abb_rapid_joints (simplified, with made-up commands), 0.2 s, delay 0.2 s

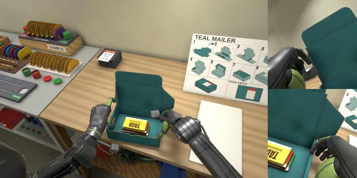R joints 53 44 -58 108 49 -61 62, 520 -105 922, -2 41 -91, 100 6 0, 67, tips 16 4 124, 23 86 125, 4 87 125, -13 81 122, -27 84 109. L joints 12 18 -42 123 -48 -62 66, 505 97 971, 80 -2 -60, -60 -16 -78, 42, tips 16 -9 118, 15 -87 119, 6 -44 74, -10 -40 66, -21 -39 60. Torso joints 423. Base. Camera 80 -206 1580, 65 31 -69, 37 -93 -7
T_ROB_R: MoveAbsJ [52.5,43.9,-57.9,107.8,49.1,-61.1,61.8], v10, fine, tool0;
T_ROB_R: g_MoveTo 67.2;
T_ROB_R: Set_thumb [16.0,4.2,124.1];
T_ROB_R: Set_index [22.6,85.9,124.8];
T_ROB_R: Set_middle [4.1,87.0,125.1];
T_ROB_R: Set_ring [-12.9,81.3,121.8];
T_ROB_R: Set_little [-27.4,83.7,109.3];
T_ROB_L: MoveAbsJ [11.6,18.2,-41.6,123.3,-48.3,-61.5,65.7], v10, fine, tool0;
T_ROB_L: g_MoveTo 41.6;
T_ROB_L: Set_thumb [15.5,-8.5,117.8];
T_ROB_L: Set_index [14.7,-86.6,118.7];
T_ROB_L: Set_middle [6.3,-43.6,74.5];
T_ROB_L: Set_ring [-10.0,-40.2,65.9];
T_ROB_L: Set_little [-21.3,-39.2,59.5];
Set_torso [423.1];
Set_base [0.0,0.0,0.0];

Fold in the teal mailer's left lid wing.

T_ROB_R: MoveAbsJ [52.1,43.6,-58.5,106.9,49.2,-61.5,61.7], v40, fine, tool0;
T_ROB_R: g_MoveTo 65.8;
T_ROB_R: Set_thumb [15.1,5.2,124.2];
T_ROB_R: Set_index [20.7,85.5,125.1];
T_ROB_R: Set_middle [4.2,86.7,125.1];
T_ROB_R: Set_ring [-12.9,81.1,121.7];
T_ROB_R: Set_little [-27.3,83.7,109.7];
T_ROB_L: MoveAbsJ [11.5,18.4,-41.5,123.6,-48.0,-61.6,65.5], v10, fine, tool0;
T_ROB_L: g_MoveTo 41.5;
T_ROB_L: Set_thumb [15.4,-8.5,117.8];
T_ROB_L: Set_index [14.8,-85.5,117.7];
T_ROB_L: Set_ring [-10.1,-39.9,66.7];
T_ROB_L: Set_little [-20.8,-38.9,60.1];
Set_base [-0.1,0.1,0.0];
